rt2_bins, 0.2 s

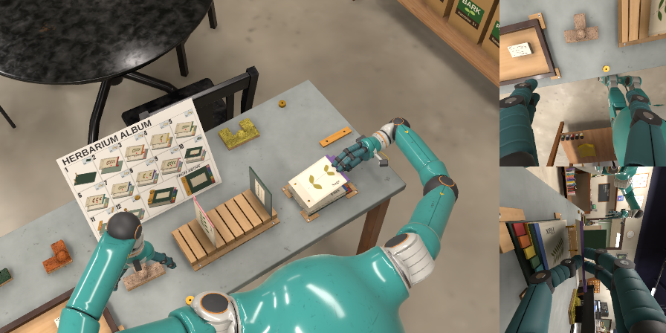R 493 -271 80, -25 96 -8, -3 8 100, 0, tips 0 -7 145, 12 7 146, -12 7 146. L 271 365 243, -1 1 -100, 0 -100 -1, 126, tips 0 75 145, 12 -74 147, -12 -74 147. Base. Camera -402 269 1620, 53 -15 -83, -32 -95 -3

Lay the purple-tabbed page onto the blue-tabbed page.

0 128 128 125 128 128 128 255 128 128 128 128 128 128 128 128 128 128 128 128 128 128 128 0 128 128 128 128 128 128 128 128 128 128 128 128
